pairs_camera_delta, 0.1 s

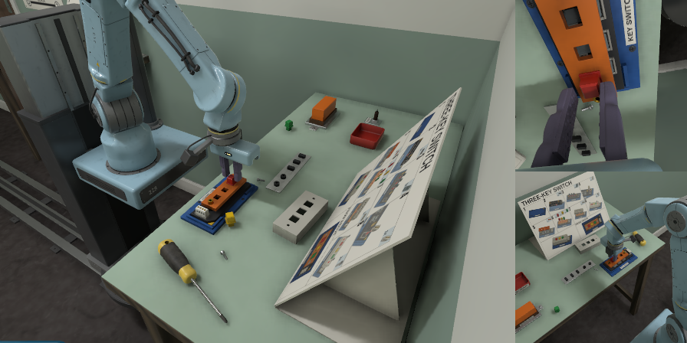R -68 0 743, 3 79 61, -84 -31 44, 22. Camera 513, -2 -80 -61

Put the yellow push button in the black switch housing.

position x=+0 y=-1 z=-14 rotation rx=+0.1 ry=+3.4 rz=+2.6
